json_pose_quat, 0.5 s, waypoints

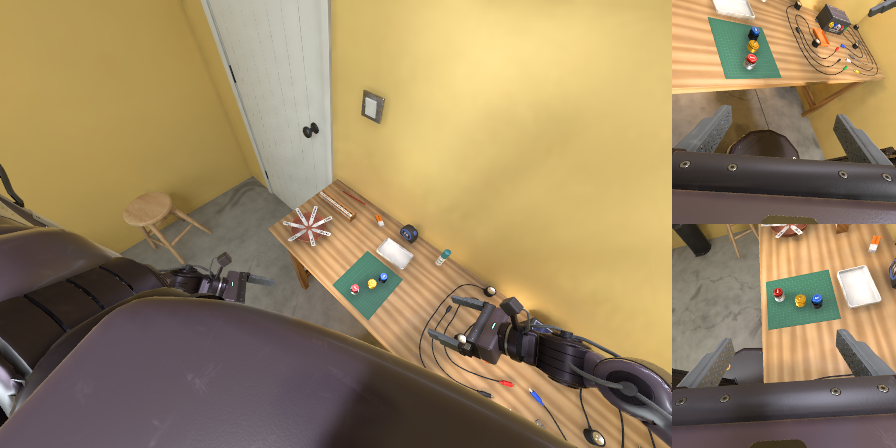R 337 -178 256, 23 70 -67, 90 -41 -12, 110. L 221 259 225, 33 -78 -53, -68 -58 44, 110. Base. Camera 118 28 841, 53 21 -82, 37 -93 0
{"right": {"position": [0.337, -0.178, 0.256], "rotation": [0.263, -0.781, -0.475, -0.308], "gripper": 0.110}, "left": {"position": [0.221, 0.259, 0.225], "rotation": [0.367, 0.831, -0.272, 0.316], "gripper": 0.110}, "base": [0.000, 0.000, 0.000]}

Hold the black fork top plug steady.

{"right": {"position": [0.337, -0.178, 0.151]}, "left": {"position": [0.221, 0.258, 0.122]}}
